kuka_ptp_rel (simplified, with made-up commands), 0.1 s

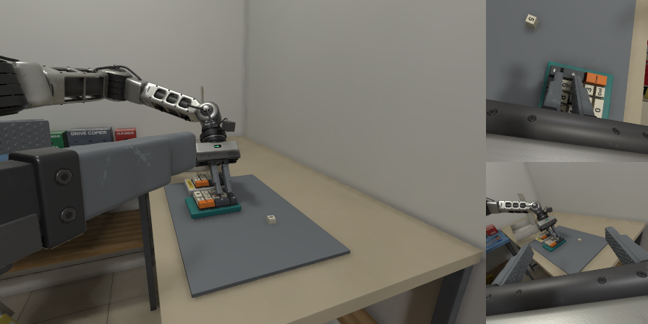R joints 16 18 16 138 -92 80 -21, 374 -127 265, 44 89 -7, 90 -45 0, 110. L joints 100 70 -115 93 -52 55 -68, 465 292 56, 16 -57 -80, -96 -27 0, 15. Torso joints 337. Camera 449 -287 299, 10 95 -28, 99 -10 2

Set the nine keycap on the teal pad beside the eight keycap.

L: PTP_REL {A1 -0.05, A2 -0.03, A3 0.00, A4 -0.02, A5 0.02, A6 -0.01, A7 -0.05}
L: GRIP(29.8)
